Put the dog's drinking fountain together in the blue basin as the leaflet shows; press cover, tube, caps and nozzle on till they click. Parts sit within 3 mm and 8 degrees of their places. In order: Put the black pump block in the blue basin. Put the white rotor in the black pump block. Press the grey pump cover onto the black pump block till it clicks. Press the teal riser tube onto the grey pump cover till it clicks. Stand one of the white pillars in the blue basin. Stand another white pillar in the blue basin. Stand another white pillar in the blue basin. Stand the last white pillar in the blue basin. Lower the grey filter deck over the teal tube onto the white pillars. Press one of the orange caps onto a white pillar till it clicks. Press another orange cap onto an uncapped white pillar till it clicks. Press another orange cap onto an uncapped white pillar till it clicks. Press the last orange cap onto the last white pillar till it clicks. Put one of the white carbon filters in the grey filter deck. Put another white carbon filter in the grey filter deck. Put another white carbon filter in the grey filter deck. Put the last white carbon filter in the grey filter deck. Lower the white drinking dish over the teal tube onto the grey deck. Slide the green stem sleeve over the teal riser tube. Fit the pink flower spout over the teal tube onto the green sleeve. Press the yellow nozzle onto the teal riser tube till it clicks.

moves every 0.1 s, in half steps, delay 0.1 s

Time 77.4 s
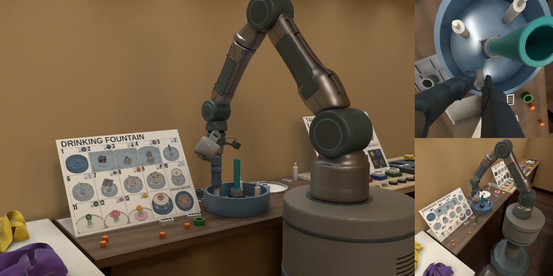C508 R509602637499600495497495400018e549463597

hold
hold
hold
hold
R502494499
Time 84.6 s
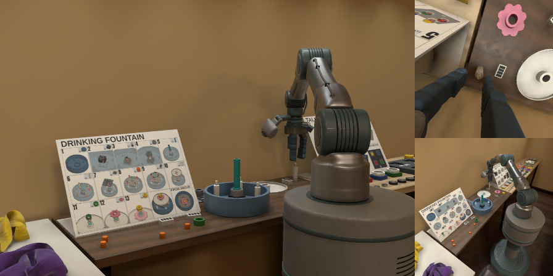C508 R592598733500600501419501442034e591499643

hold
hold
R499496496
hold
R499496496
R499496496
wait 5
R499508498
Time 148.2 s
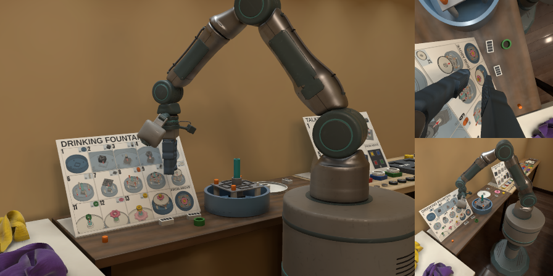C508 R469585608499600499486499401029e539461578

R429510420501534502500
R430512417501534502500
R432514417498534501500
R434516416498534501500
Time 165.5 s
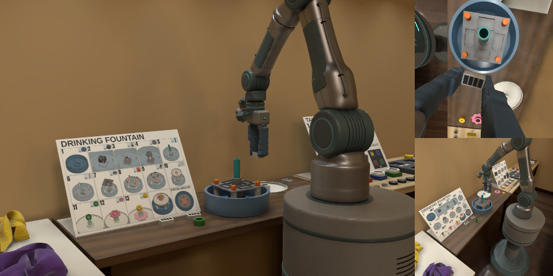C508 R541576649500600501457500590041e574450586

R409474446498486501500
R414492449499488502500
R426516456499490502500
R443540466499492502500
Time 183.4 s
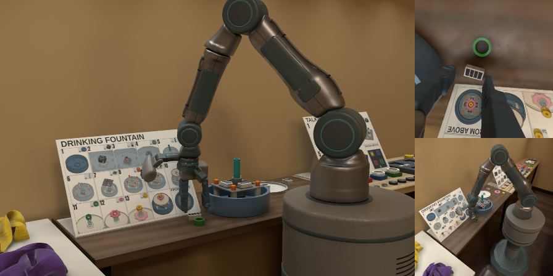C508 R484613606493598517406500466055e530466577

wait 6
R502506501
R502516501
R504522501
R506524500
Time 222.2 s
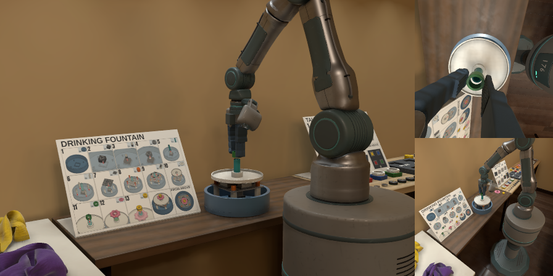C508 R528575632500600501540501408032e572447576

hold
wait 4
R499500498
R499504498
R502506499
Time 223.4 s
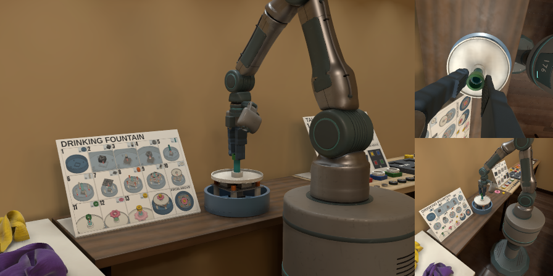C508 R528577632500600501540501408032e571448577

R501508498
R502508499
R500508500
R499508498
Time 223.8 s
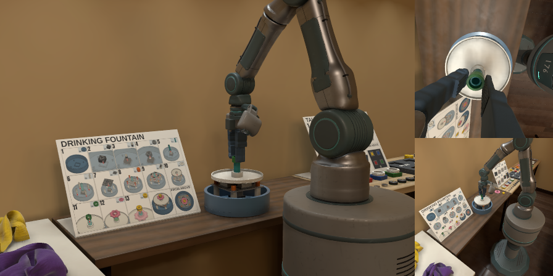C508 R528580632500600501540501408032e570448578

R501508498
R501508498
R501508498
R501510498
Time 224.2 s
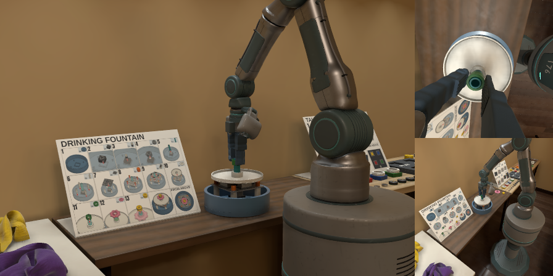C508 R528582632500600501540501408032e569449580

R502510499
R502508499
R501508498
R501508498
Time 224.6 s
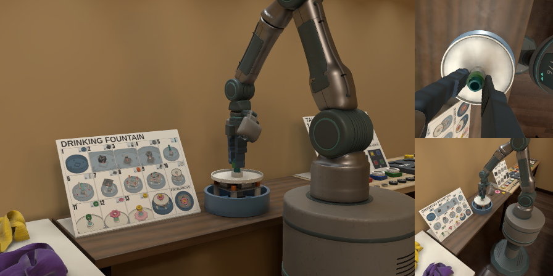C508 R528584632500600501540501408032e568450581

R501508498
R500508500
R500508500
R501506498
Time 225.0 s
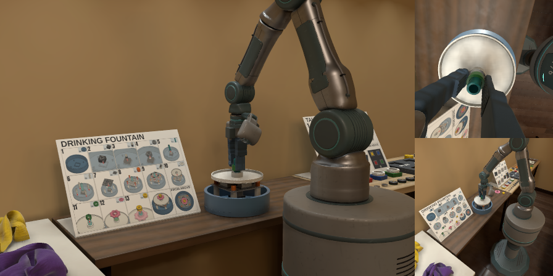C508 R528587632500600501540501408032e567450583

hold
hold
R500498500
hold
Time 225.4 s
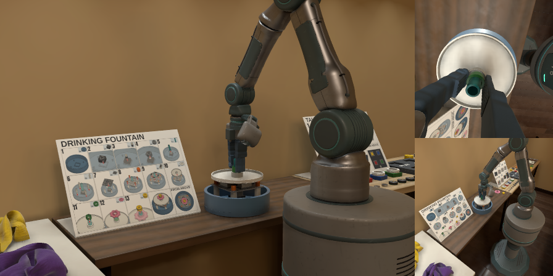C508 R528588632500600501540501408032e566451583

R502498499500500500510
R501498498
hold
hold
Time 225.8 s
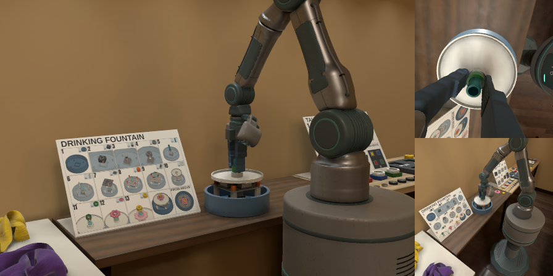C508 R528588632500600501540501408035e566451583

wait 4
R501496498
R503490497500500500507
R503476497
R508466500
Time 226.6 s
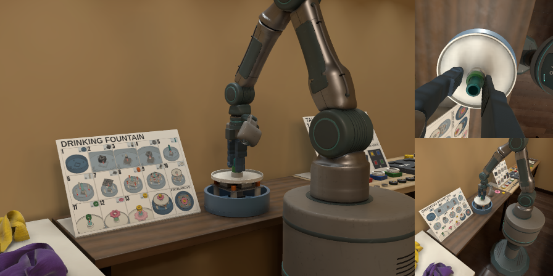C508 R528587632500600501540501408042e567450583

R523466508
R542478516498500499500
R566498528
R583514538498500499500
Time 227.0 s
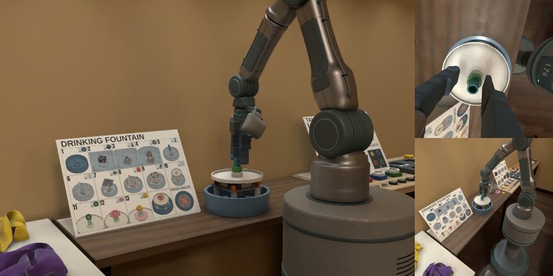C508 R533581634500600501540501408049e571448580

R593524543498500499500
R594528547498500499500
R595530551
R594530555499500496500
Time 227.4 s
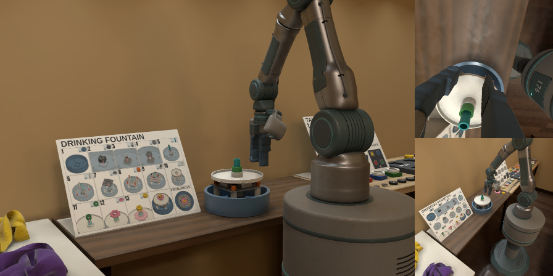C508 R552586643500600498540498408049e576450587

R592528556
R588528559499500496500
R587530561499500496500
R586530564499500496500
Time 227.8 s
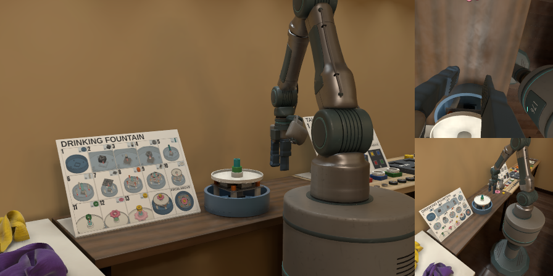C508 R571592656501600496540496409049e582454599

R584530566499500496500
R581532569499500496500
R578534572499500496500
R575536571499500496500
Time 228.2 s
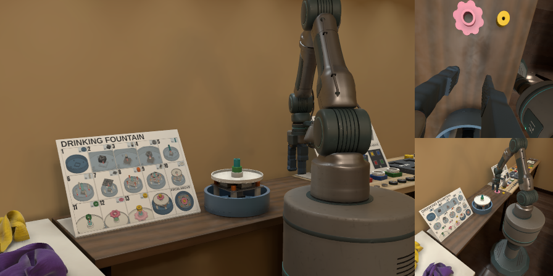C508 R589599670502600494540493409049e589463613

R571536570
R564538568499500498500
R551538557
R539538543501500498500
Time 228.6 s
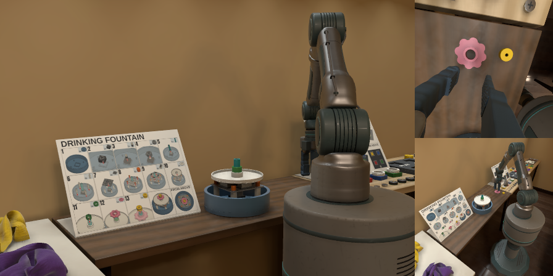C508 R604607685503600491540491409049e597474626

R521528525501500498500
R509516512
hold
hold
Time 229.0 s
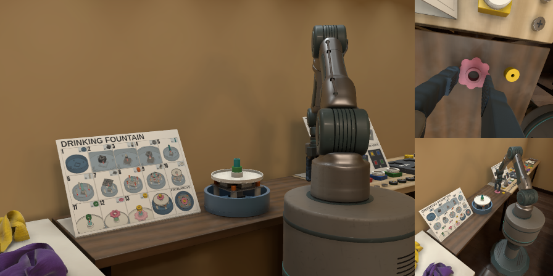C508 R610614692503600491540490409049e600482632

hold
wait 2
R499498496
hold
hold
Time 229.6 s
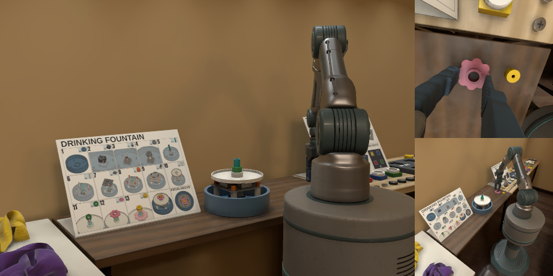C508 R610614692504600491540491409049e600482632

R499496498
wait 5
R501506498
R501514496
R499516498
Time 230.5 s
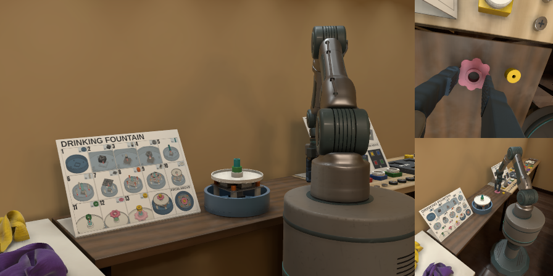C508 R610615692504600491540491409049e600482632

R498514501
R498510501
R500506500
R500502500
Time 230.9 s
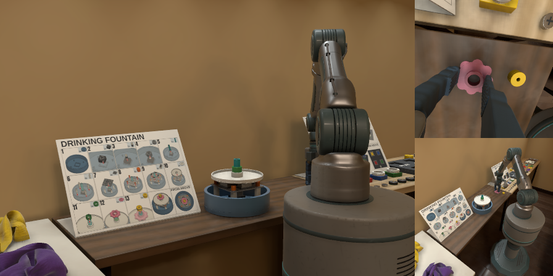C508 R610619692504600491540491409049e600484634

hold
hold
R499496498500500500482
hold
hold
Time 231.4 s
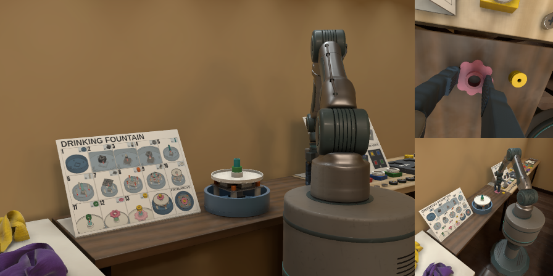C508 R610619693504600491540491409049e600485634

hold
hold
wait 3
R497486495
R491474490
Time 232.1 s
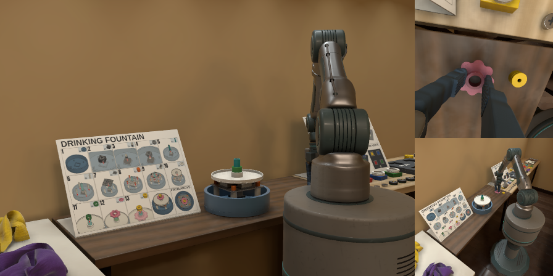C508 R610619693504600491540491409035e600485634

R478456481
R463444469500498500500
R445436457500496500500
R432436446
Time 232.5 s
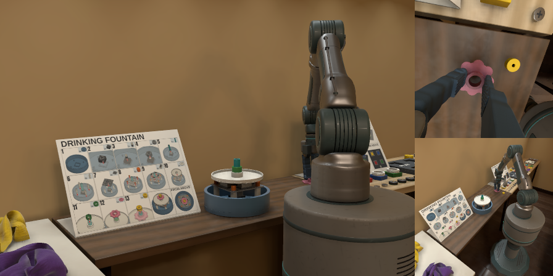C508 R604609688504600492541491409035e597478629

R424440440498496501500
R421442438
R421446438499496502500
R421448437499496502500
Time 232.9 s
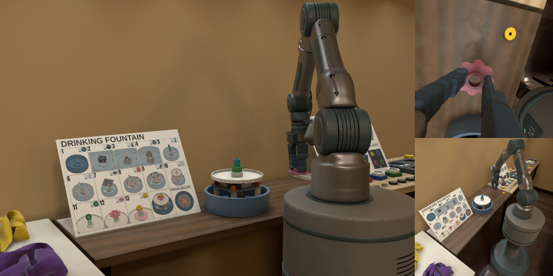C508 R587597676505600492543491410035e589466617

R418450435
R418450435498496501500
R418452435
R416454436499496502500
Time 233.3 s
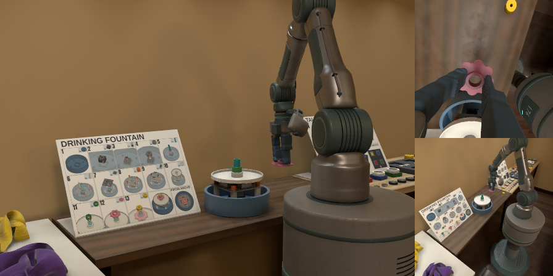C508 R570587663505600492545491411035e581457603

R416454434497496503500
R416456434497496503500
R416458434499496502500
R414462434499496502500
